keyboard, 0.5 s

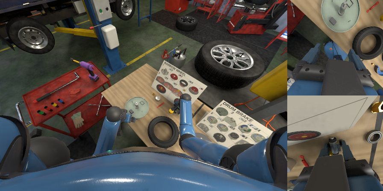R 305 875 384, 0 100 0, 64 0 -77, 43. L -113 672 238, 10 96 24, 97 -5 -22, 94. Base. Camera 892, 0 85 53, 100 0 0

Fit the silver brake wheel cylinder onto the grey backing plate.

R> x43
